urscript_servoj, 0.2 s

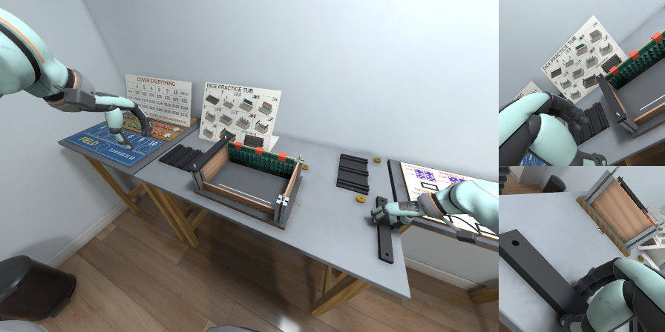R joints 43 69 -35 85 130 -79 -41, 510 -331 15, 0 0 -100, 27 96 0, 25, tips 13 20 104, 20 57 105, 6 57 105. L joints 53 103 -9 122 125 -100 75, 430 331 322, 0 0 -100, -100 0 0, 40, tips 13 -13 105, 20 -65 106, 6 -66 106. Torso joints 208. Base. Camera 169 18 517, 72 17 -67, 20 -98 -3
servoj([0.7485, 1.2035, -0.6145, 1.4760, 2.2662, -1.3767, -0.7220]) # right
rq_move(177) # right
set_thumb([0.013, 0.020, 0.104]) # right
set_index([0.020, 0.057, 0.105]) # right
set_middle([0.006, 0.057, 0.105]) # right
servoj([0.9336, 1.7911, -0.1586, 2.1251, 2.1819, -1.7419, 1.3104]) # left
rq_move(127) # left
set_thumb([0.013, -0.013, 0.105]) # left
set_index([0.020, -0.065, 0.106]) # left
set_middle([0.006, -0.066, 0.106]) # left
set_torso([0.208])
set_base([0.000, 0.000, 0.0000])

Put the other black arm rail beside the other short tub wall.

servoj([0.7724, 1.2170, -0.6171, 1.5063, 2.2706, -1.3843, -0.6786]) # right
rq_move(224) # right
set_thumb([0.014, 0.038, 0.099]) # right
set_index([0.019, 0.048, 0.103]) # right
set_middle([0.005, 0.047, 0.101]) # right
servoj([0.9309, 1.7927, -0.1570, 2.1251, 2.1817, -1.7395, 1.3089]) # left
